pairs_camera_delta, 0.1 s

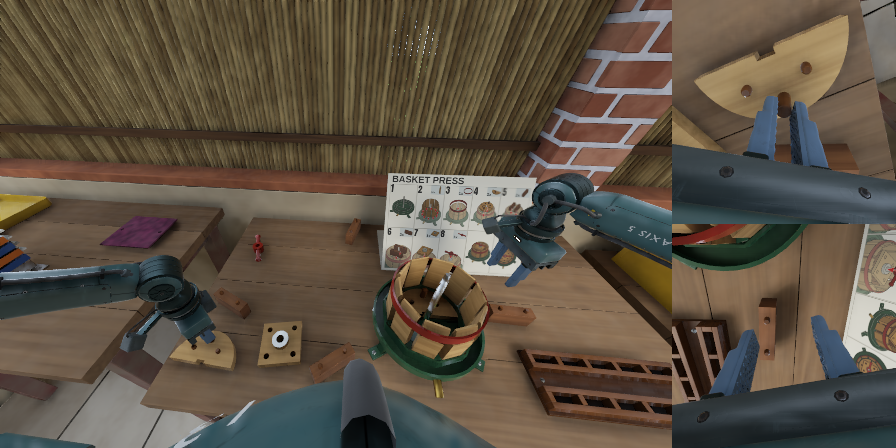R 383 108 515, 0 77 64, -15 -64 76, 50. L -296 252 514, 0 77 64, -73 -44 53, 14. Base. Camera 576, 0 -77 -64

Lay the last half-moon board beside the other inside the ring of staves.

R: position x=+45 y=+47 z=+14 rotation rx=+0.0 ry=+9.2 rz=+7.7 | L: position x=+0 y=+0 z=+0 rotation rx=+0.0 ry=-0.1 rz=+0.0 grip=-13 | base forward=+0 left=+0 turn_left=+0.0
